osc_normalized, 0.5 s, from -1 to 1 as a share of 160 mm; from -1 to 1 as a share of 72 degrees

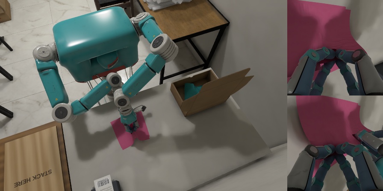R 428 7 60, 68 1 -74, 53 -70 48, 5, tips 0 -10 123, 10 0 122, 0 9 122, -9 0 122. L 516 5 60, 45 1 -89, 64 70 33, 5, tips 0 9 123, 9 0 122, 0 -9 121, -10 0 122. Base. Camera 811 -25 944, -46 16 -88, 39 92 -3

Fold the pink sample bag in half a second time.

[-0.003, -0.002, 0.501, 0.000, 0.000, 0.000, 0.96, 0.000, -0.007, 0.004, 0.013, 0.000, 0.014, 0.000, 0.007, 0.004, -0.012, 0.000, 0.010, 0.008, 0.001, 0.496, 0.000, 0.000, 0.003, 0.91, 0.000, 0.014, 0.004, 0.018, 0.000, 0.009, 0.000, -0.018, 0.007, -0.013, 0.000, 0.005, 0.000, 0.000, 0.000]
